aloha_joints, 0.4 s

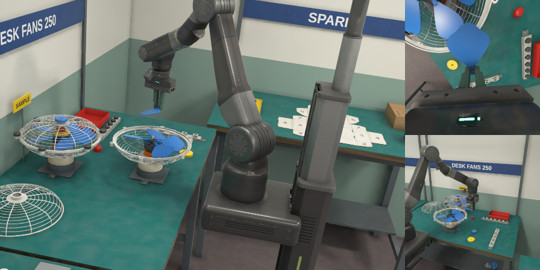R joints 36 38 82 -2 60 -110, 436 -365 200, 0 -3 -100, 96 -27 1, 11. Torso joints 491. Base. Camera 60 1419 865, 10 -92 -39, -98 -15 12
[0.633, 0.657, 1.426, -0.034, 1.039, -1.913, 0.10, 0.491, 0.000, 0.000, 0.000]

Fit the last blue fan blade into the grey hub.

[0.480, 0.498, 1.602, -0.016, 1.035, -1.639, 0.00, 0.491, 0.000, 0.000, 0.000]
